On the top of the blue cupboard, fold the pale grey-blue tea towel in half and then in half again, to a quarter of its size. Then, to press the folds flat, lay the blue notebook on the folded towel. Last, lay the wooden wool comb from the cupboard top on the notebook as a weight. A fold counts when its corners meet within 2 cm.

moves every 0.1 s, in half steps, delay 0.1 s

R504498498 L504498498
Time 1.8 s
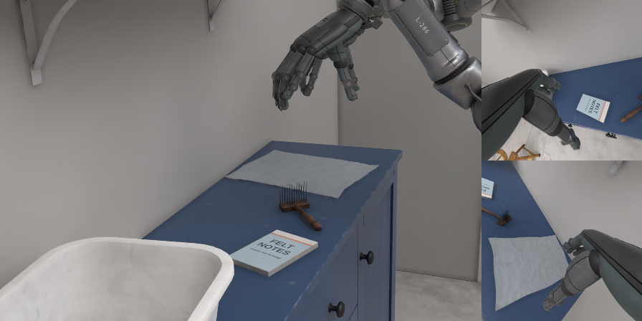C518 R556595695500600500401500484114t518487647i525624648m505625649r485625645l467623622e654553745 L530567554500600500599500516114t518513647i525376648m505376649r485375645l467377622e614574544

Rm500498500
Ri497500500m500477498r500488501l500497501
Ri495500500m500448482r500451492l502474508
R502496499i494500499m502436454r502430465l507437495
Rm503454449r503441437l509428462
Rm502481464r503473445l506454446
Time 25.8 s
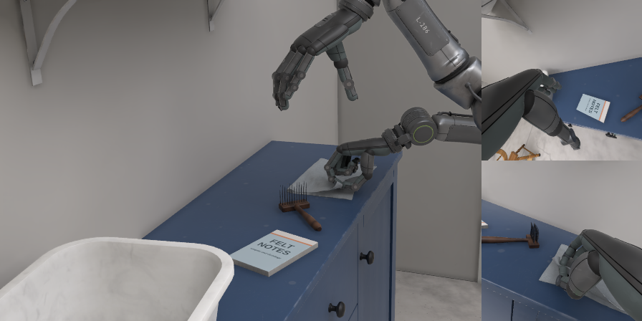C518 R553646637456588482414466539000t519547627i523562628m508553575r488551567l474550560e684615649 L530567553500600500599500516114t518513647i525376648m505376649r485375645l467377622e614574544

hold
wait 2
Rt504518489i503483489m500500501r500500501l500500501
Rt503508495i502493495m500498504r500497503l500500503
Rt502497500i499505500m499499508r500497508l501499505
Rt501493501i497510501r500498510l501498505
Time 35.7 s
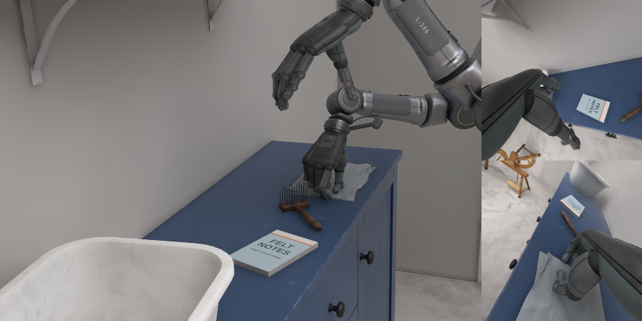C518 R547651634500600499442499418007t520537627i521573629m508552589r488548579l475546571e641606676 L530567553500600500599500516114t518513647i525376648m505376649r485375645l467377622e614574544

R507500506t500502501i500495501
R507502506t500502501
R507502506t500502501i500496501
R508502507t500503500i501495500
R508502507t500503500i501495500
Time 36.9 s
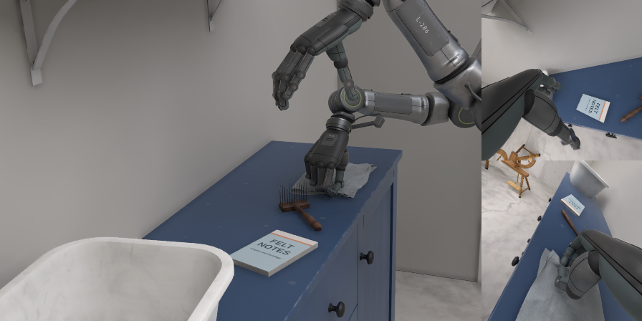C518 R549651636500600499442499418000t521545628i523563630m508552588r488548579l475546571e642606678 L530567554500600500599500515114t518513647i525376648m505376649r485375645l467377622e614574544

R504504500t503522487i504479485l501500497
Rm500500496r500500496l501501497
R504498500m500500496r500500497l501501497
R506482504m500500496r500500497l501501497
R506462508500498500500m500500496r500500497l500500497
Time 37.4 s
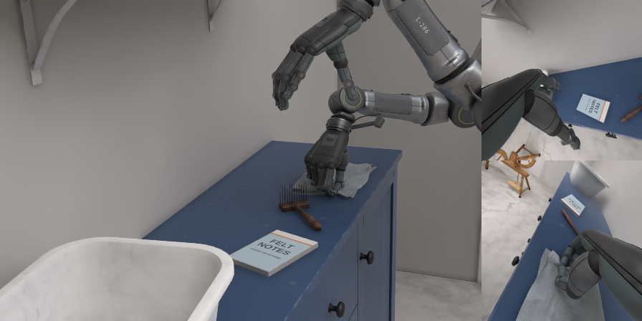C518 R549650637500600499442500418000t521546627i523563629m508552581r489548573l475547565e642606679 L530567553500600500599500516114t518513647i525376648m505376649r485375645l467377622e614574544

R509438516497496503500m500500496r500501497l500500497
R512430521494494505500m500500496r500501497
R512436521491494504500m500500497r500501497l500501498
R510452517492494501500m500501497r499501497
R507472510l500501499
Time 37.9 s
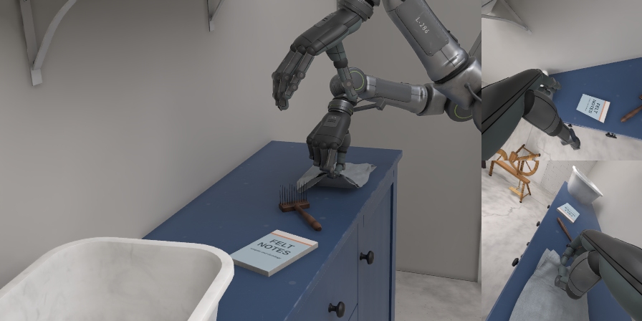C518 R551638641498600495445495417000t521546627i523563630m508552576r488549568l475548562e642603688 L530567554500600500599500515114t518513647i525376648m505376649r485375645l467377622e614574544

Rm500502499r499501498l500501499
Rr500502499l500501499
Rr500502499
hold
R503494503499498503500
R510482517495494504500
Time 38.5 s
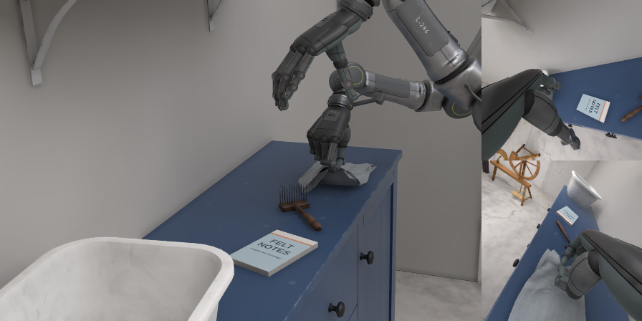C518 R551637641498600494446494416000t521546627i523563630m508554575r488551567l474549561e642602690 L530567553500600500599500516114t518513647i525376648m505376649r485375645l467377622e614574544

R519466537489492505500
R530454561484488507500
R540450579478484510500
R546454593476482511500
R550466601476480511500
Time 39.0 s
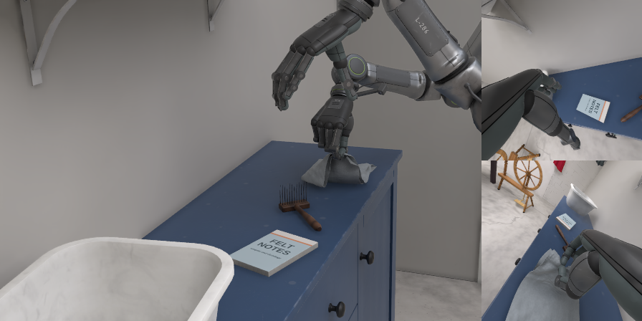C518 R556629652493598484454483413000t521546627i523563630m508554575r488551567l474550561e649593710 L530567554500600500599500515114t518513647i525376648m505376649r485375645l467377622e614574544

R549484605474480511500
R549506603474482511500
R547532600474482511500
R543554590476482511500
R537572578478484510500
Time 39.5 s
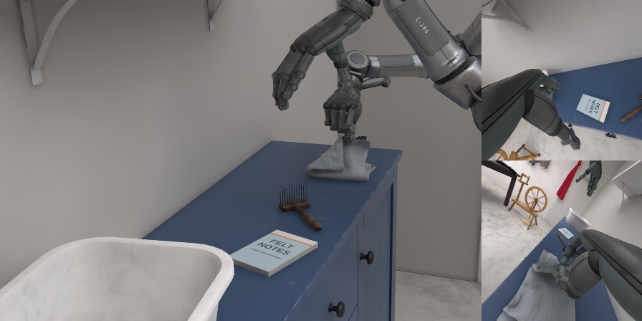C518 R565628671489594467467465412000t521546627i523563630m508554575r488551567l474550560e658583725 L530567553500600500599500516114t518513647i525376648m505376649r485375645l467377622e614574544

R530578561484486507500
R522572540489492505500
R515554524495494502500
R509530509
R505510502
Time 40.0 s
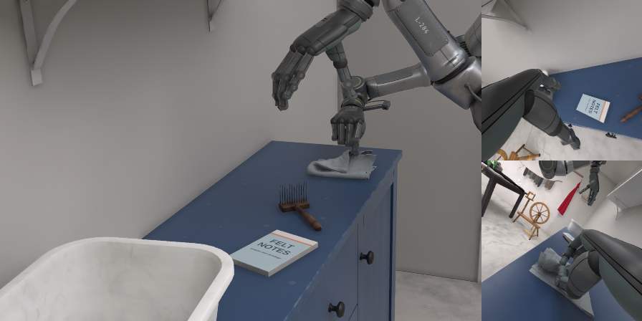C518 R570643684488588454477452415000t521546627i523563630m508554575r488551567l474549560e658584724 L530567554500600500599500515114t518513647i525376648m505376649r485375645l467377622e614574544

hold
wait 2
Rt503520488i504480486
Rt502513493i502489492m500499504r500499502l501499502
Rt501501498i500502498m500497509r500497507l501498507
Rt500494501i499509500m500499507r500496508l501498506
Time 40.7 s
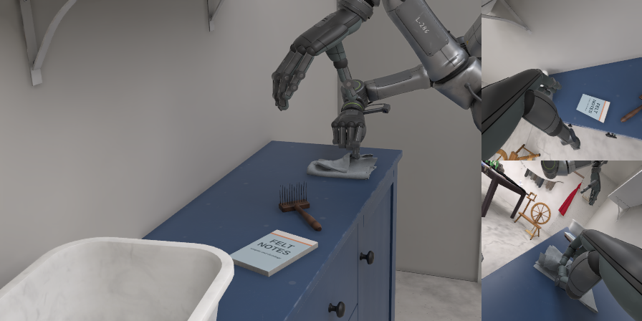C518 R571644684488588454478453415000t521546627i523563630m508554576r488551567l474549561e657585723 L530567554500600500599500516114t518513647i525376648m505376649r485375645l467377622e614574544

Rt500493501i499510500m499500509r500498508l501498507
Rt499492502i498509501r500500505l500499505
Rt500497501i499503501m500499504r500500503l500500502
Rm500500502r500500502l500500501
Rt500501500i500499500r500500501
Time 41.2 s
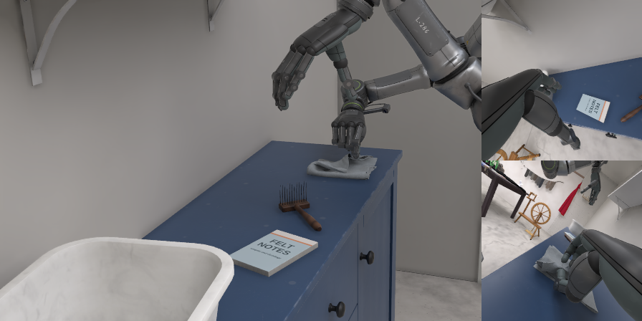C518 R571644684488588454478453415006t521538628i521574630m507552588r488547578l474546570e657585723 L530567554500600500599500516114t518513647i525376648m505376649r485375645l467377622e614574544

hold
R503498501502500499500
R506500508505500498500i500499500
R507500516510500498500
R509500520512500497500
R510500522514500496500
R510502522514500496500
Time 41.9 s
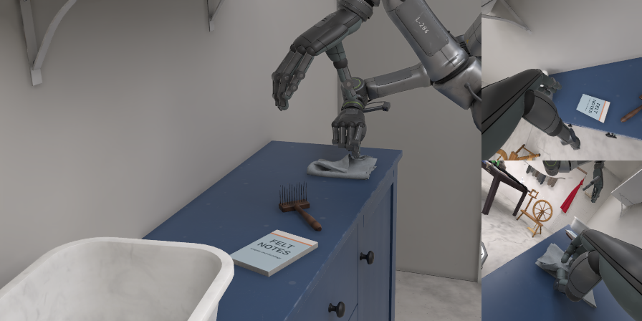C518 R572645687490590458477457413005t520539628i521573630m507552588r488548579l474546571e658584724 L530567554500600500599500515114t518513647i525376648m505376649r485375645l467377622e614574544

R511502524513500494500
R511500526515500495500
R513490525514500496500
R512466521512500497500
R510438517507500497500
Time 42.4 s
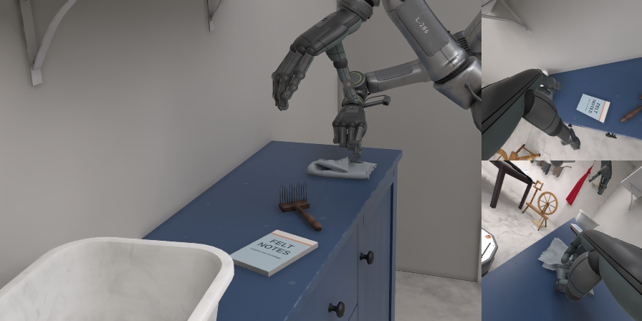C518 R574645693493594468476467409005t520539628i521573630m507552588r488548579l474546571e659581727 L530567554500600500599500516114t518513647i525376648m505376649r485375645l467377622e614574544

R508416512
R505414506
R506428504
R503446501
R503470501
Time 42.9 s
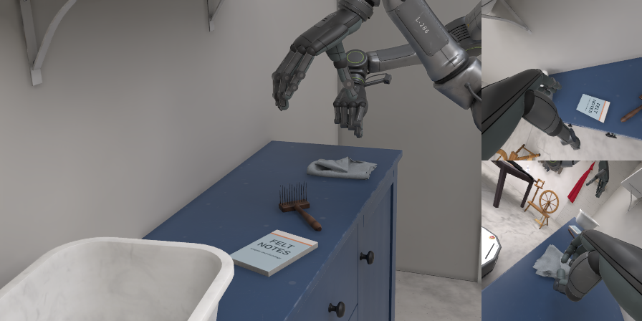C518 R575631696494596471476471408005t520539628i521573630m507552588r488548579l474546571e662571736 L530567554500600500599500516114t518513647i525376648m505376649r485375645l467377622e614574544

R502486499
hold
hold
R495500489507498501500t500497500i500502500
R485502476516496502500t500495500i499505500
R471504460527490501500t500495500
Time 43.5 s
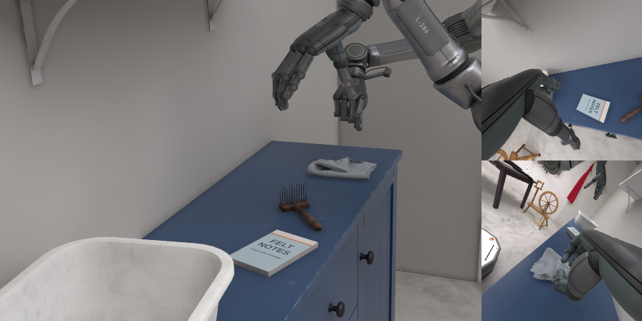C518 R574628696494596473476472407007t520538628i521574630m507552589r488548579l474546571e661570737 L530567554500600500599500516114t518513647i525376648m505376649r485375645l467377622e614574544

R463506451536488501500
R458508445543486503500
R454508442545486502500
R453508440545484502500
R453510440545484502500
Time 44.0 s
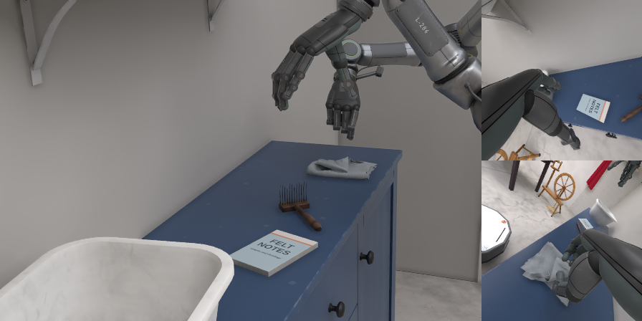C518 R567630687495600497485496401013t520534628i520578630m507552589r488548579l474546571e652577729 L530567553500600500599500516114t518513647i525376648m505376649r485375645l467377622e614574544

R454512442546484504500
R457516443545486502500
R462526449538488502500
R469538459534490502500
R481546473522492501500
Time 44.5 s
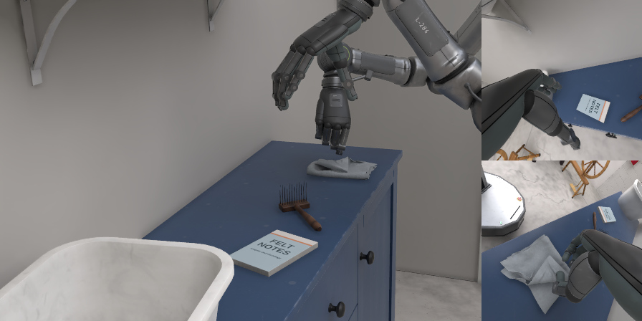C518 R556635676492595530496530405013t520534628i520578630m507552589r488548579l474546571e635593702 L530567553500600500599500516114t518513647i525376648m505376649r485375645l467377622e614574544

R492548486
R498544496505498502500
R503538501
R503524501
hold
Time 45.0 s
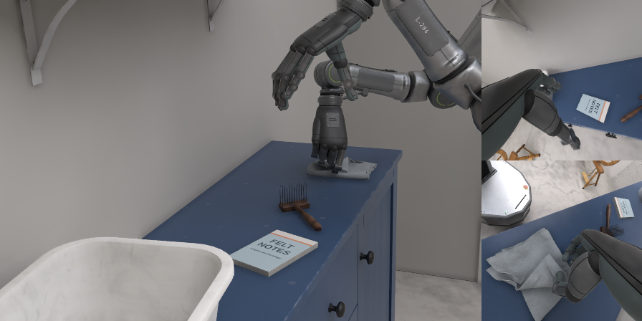C518 R553644674490592538498538407013t520534628i520578630m507552589r488548579l474546571e635597695 L530567554500600500599500516114t518513647i525376648m505376649r485375645l467377622e614574544

hold
hold
hold
R503498501t500502500i500498500
R504498505t500505500i501494500
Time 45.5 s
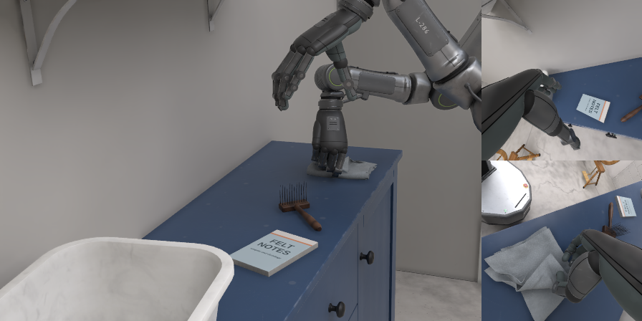C518 R553645674490592537498537407013t520534628i520578630m507552589r488548579l474546571e635597695 L530567553500600500599500516114t518513647i525376648m505376649r485375645l467377622e614574544

R502498505
R503498507i501494500
R502498505i500494500
R503498507i500494500
R502498505t500502500i500494500
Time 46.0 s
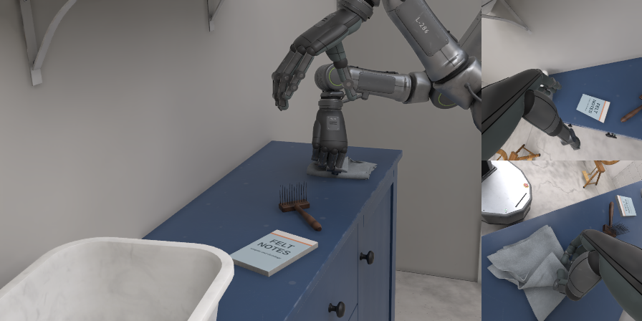C518 R553645675490592537498537407004t520539628i521570630m507552589r488548579l474546571e636596696 L530567554500600500599500515114t518513647i525376648m505376649r485375645l467377622e614574544

R503500507t500504499i501494499
R502500505t500504500i501494499
R502500505t500504500i501494499
R502498504t500504500i500495499
Rt500504500i500496499
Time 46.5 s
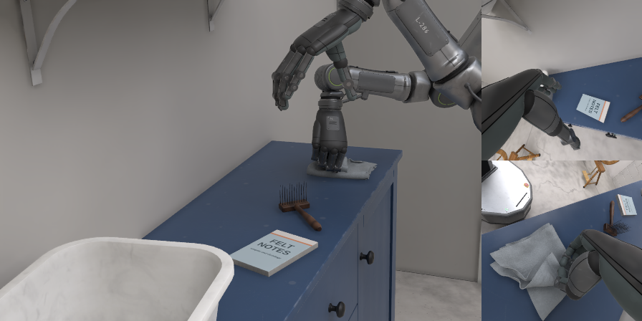C518 R554646677490592537498537407000t520544628i523561630m507552588r488548579l474546571e636596697 L530567554500600500599500516114t518513647i525376648m505376649r485375645l467377622e614574544

Rt500505500
Rt500506499
Rt501505497i501495497m500500499
Rt502513492i503487491m500500497r500501497l501501498
Rt504521486i505480485m500500496r500500496l501501497
Rt504523485i505478484m500500496
R503490501496498500500m500500496r500500497l501500497
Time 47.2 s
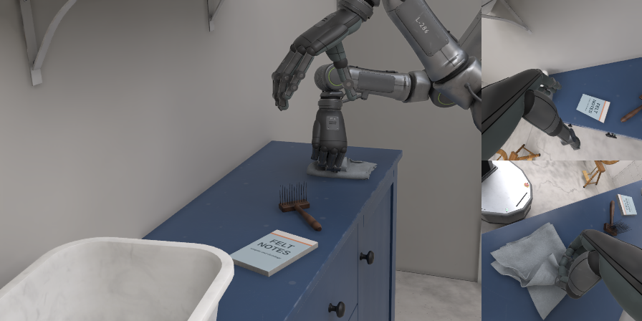C518 R553646677490592537498537407000t521546628i523561630m507552585r488548576l475547568e636596697 L530567554500600500599500516114t518513647i525376648m505376649r485375645l467377622e614574544

R501474508487492501500m500500496r500500497l500500497
R500462520478484501500i505479484m500500496r500500497
R495456528472478502500m500500496r500501497l500501497
R492460532470478501500m500500496r500501497
R491468528472480502500m500500497r500501497l500501497
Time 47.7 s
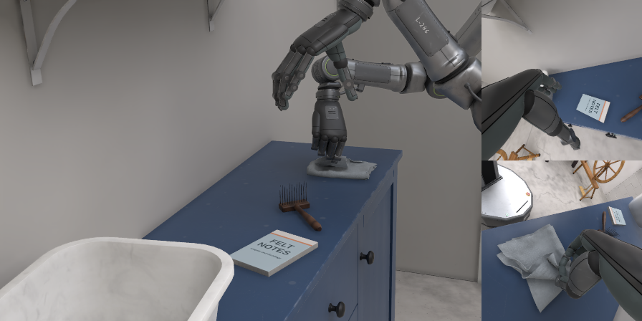C518 R553640680487596524507526404000t520546628i523560630m508552579r489548571l475548564e635591705 L530567554500600500599500516114t518513647i525376648m505376649r485375645l467377622e614574544

R494478520478486501500m500501497r500501497
R496488511487492501500l500501498
Rm500501498r499501498
R502496499r499502499l500501499
Rr499502499
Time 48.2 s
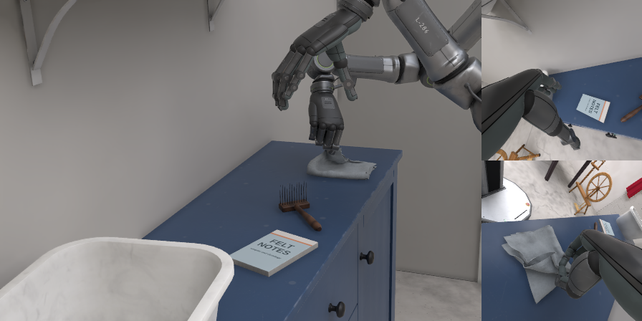C518 R551637683484598511515514402000t520546628i523560630m508553575r488550567l474550561e633585712 L530567553500600500599500516114t518513647i525376648m505376649r485375645l467377622e614574544

hold
R503498501498496501500r500501499
R500500504493486503500
R496500511486476504500
R494502516483468506500
R493504519479464507500
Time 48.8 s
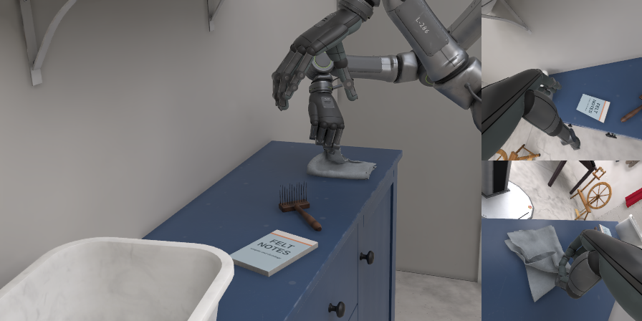C518 R551637684482598505524509403000t520546628i523560630m508553575r488551566l474550560e633584712 L530567553500600500599500516114t518513647i525376648m505376649r485375645l467377622e614574544

R491506519479460507500
R490508518479460507500
R492512517479460507500
R492516517480462509500
R494520516482464508500
